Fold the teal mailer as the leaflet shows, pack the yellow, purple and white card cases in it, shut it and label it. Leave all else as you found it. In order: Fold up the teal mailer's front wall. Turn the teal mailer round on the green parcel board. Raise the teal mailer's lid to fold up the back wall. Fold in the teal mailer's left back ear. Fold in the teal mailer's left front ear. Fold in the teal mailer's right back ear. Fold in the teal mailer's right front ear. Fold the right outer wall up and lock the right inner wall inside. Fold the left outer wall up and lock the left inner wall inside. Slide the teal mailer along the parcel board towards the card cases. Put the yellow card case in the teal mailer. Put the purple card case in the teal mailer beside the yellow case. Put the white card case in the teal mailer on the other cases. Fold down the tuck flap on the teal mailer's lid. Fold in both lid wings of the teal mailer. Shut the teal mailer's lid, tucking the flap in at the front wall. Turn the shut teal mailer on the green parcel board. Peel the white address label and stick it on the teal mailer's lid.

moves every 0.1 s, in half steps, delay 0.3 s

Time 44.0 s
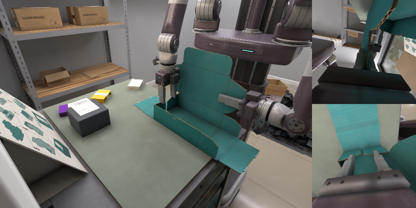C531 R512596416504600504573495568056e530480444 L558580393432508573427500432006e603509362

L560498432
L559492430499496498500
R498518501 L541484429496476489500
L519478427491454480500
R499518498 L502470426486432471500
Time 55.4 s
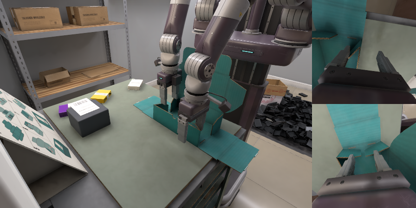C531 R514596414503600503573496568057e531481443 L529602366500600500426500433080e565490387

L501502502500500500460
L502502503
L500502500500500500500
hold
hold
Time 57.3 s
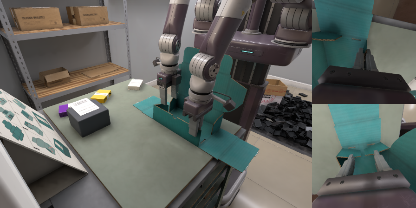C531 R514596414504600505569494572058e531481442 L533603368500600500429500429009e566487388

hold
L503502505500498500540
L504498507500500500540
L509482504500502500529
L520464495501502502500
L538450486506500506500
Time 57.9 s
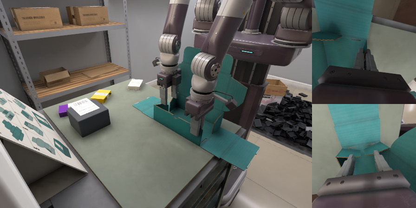C531 R514596414504600505568494573058e531481442 L534603369500600500431500428020e566487388

L557448475510500510500
L578476463521500521500
L593512453528500530500
L596534446528500534500
L593544445527502535500
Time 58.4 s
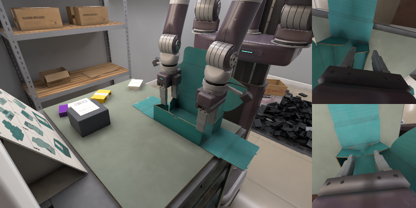C531 R514596414504600505568494573058e531481442 L542593366496600503430500429049e574477386

L586552445524502535500
L577554445520502532500
L566556449517502527500
L552558457514502522500
L533558472508500514500
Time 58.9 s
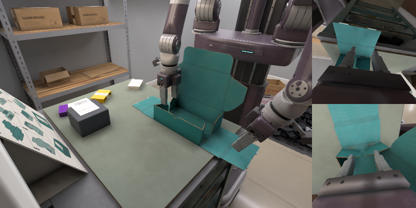C531 R514596414504600505568494573058e531481442 L566602352467590529430497429049e599487362

R509520511503498494500 L514558488504500507500
L496550505
L484536516
L477512520
L478490522
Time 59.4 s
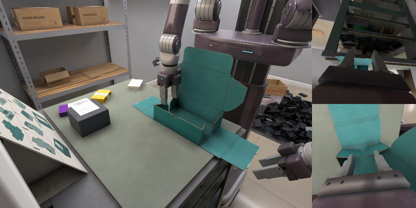C531 R514596414504600505568494573058e531481443 L578618342452578540430493429049e614512351

L485468515499500498500
L492452507
L496444505498500497500
L495440507494500494500
L487438510493500492500
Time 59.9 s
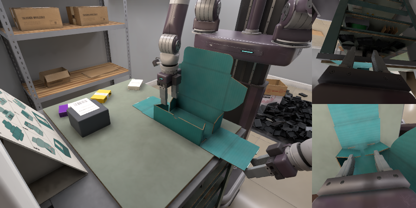C531 R514596414504600505568494573058e531481442 L574619346452579539430493429049e610512353

L480436513493500492500
L470434519498496492500
L462434526504488491500
L462444530517468486500
L467456530529448482500
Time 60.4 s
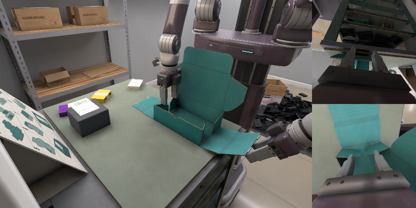C531 R514596414504600505568494573058e531481442 L572605347456582535430493429049e607494357

L473468526534440479500
L478478522536438478500
L478486522536440478500
L476486523536440478500
L476486523536440475500
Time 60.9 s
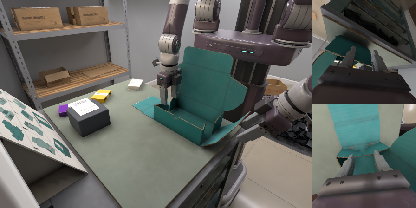C531 R514596414504600505568494573058e531481442 L563590355457584534459516410049e602480364

Re495516496 L477488524536440475500e480490502
L473492525536440475500
L468496525535442473500
L460500527531454478500
L455504530524466482500
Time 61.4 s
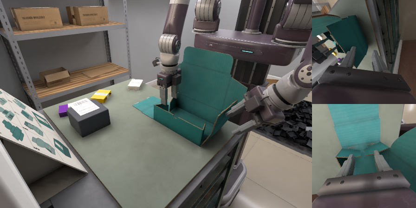C531 R514596414504600505568494573058e531481443 L558587360457582537513546412049e597477366

L452518534514480488500
L454534533505492493500
L466550526493500488500
L482556517481500479500
R508518509 L495550516467502461500
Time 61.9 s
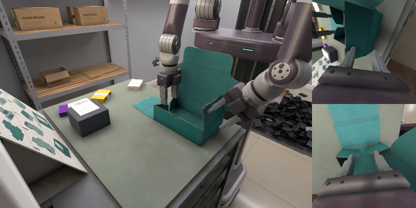C531 R514596414504600505568494573058e531481443 L546588368458581540557559442049e589479369

R507516508503500498500 L505538518461502446500
R506514506498500501500 L515534523469504441500
R503508505495498503500 L524536526483506441500
R502506503495498503500 L544536530497508442500
R501504502496500505500 L554532531508506449500
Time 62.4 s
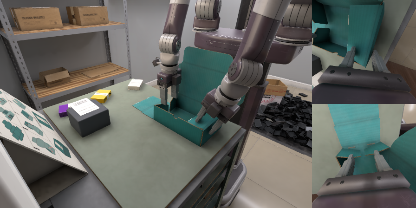C531 R514596414504600505568494573058e531481443 L542599373477594526567535435050e575482379

L540518521510504469500
R504504503 L518506511
hold
L503500501499500498500
hold
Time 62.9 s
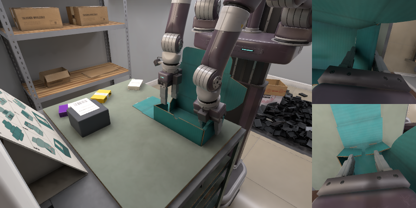C531 R513596413500600500568500573058e532479444 L551608381525595520571497429050e564493386

hold
R503504501498500501500 L516502512509496500460
L528506521517492497460
R502502499497500504500 L528506517516494496461
L525508511511498491500
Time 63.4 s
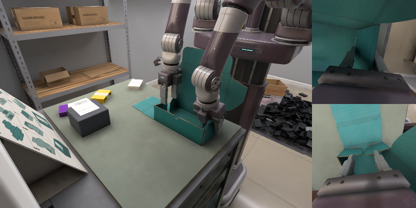C531 R513596413500600500568500573058e532479444 L551608381528594521570495429050e564493386

R499502503497500502500 L521510509
R499502503 L519512510502502492500
hold
L517514509
hold
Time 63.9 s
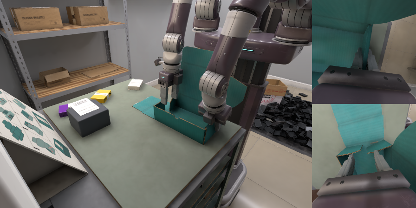C531 R514596413498600500568502573058e533479444 L555608383527591533574502432015e566494382

hold
L515520506500504496505
L516524507
L516528507504502495500
L514528508504502495505
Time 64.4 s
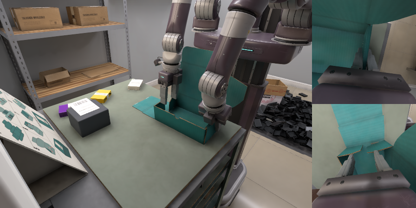C531 R513596413498600499568502573058e533479444 L556608383529590533574501433013e566495382

L513524507503504494500
L513520507
L513520507505504493505
L513522507
hold
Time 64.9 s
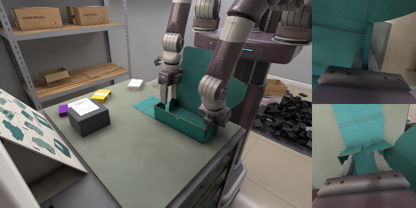C531 R513596413498600499568502573058e533479444 L557610384530589534574501433014e566497382

hold
hold
L513520507505504493505
hold
hold
L514520508507504492500
L515520510509504491500
L515520510509504488500
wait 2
L517520509511504487500
L518522511513504486500
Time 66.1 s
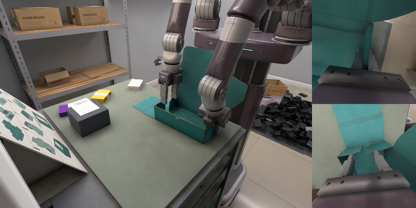C531 R513596413498600499568502573058e533479444 L557611384530589534574501433014e566498382

hold
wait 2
L519518514505502493510
L521512518501500497507
L522500520503500496500
L516490516
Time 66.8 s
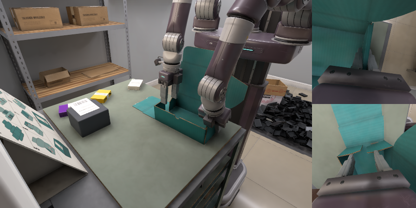C531 R513596413498600499568502573058e533479444 L557611384530589534574501433014e566498382

L510488510
L503490505
hold
hold
hold
